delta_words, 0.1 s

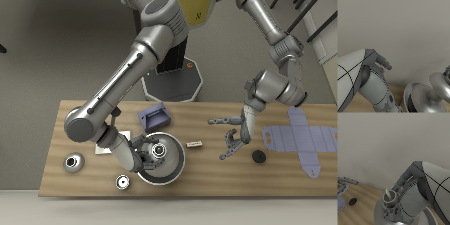R -12 560 88, 74 63 23, 26 5 -96, 27, tips 13 18 134, 16 75 136, 7 48 68, -11 46 60. L 180 582 135, -77 61 -18, -27 -6 96, 73, tips 9 10 133, 16 -112 134, 7 -47 80, -11 -44 72. Camera 845, 3 93 36, 100 -4 0

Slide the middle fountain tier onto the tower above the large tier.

R right 1 down 6 close 15t500525495i504476493m500500500r500499501 L right 0t500500500i500500500m500500500r500500499
